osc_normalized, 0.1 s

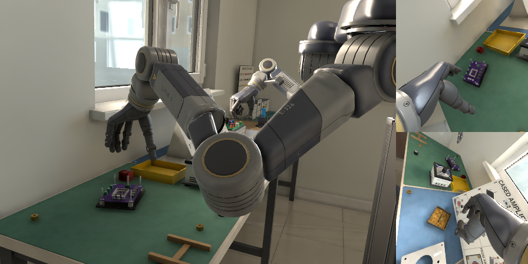R 293 -486 173, 6 3 -100, 78 62 7, 10, tips 18 29 107, 17 65 108, 6 44 74, -10 40 66, -21 39 59. L 531 46 170, -8 -8 -99, -82 57 2, 96, tips 16 12 123, 21 -105 124, 4 -107 126, -13 -107 122, -28 -102 104. Base. Camera 288 785 386, 13 -97 -21, -99 -14 5

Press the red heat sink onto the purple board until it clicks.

[0.001, -0.006, -0.003, 0.004, 0.002, 0.000, 0.80, 0.000, 0.000, 0.000, 0.000, 0.000, 0.000, 0.000, 0.000, 0.000, 0.000, 0.000, 0.000, 0.000, 0.000, 0.000, 0.001, -0.006, 0.000, 0.000, 0.000, 0.000, -1.00, 0.000, 0.000, 0.000, 0.000, 0.000, 0.000, 0.000, 0.000, 0.000, 0.000, 0.000, 0.000, 0.000, 0.000, 0.000, 0.070, -0.069, -0.082]
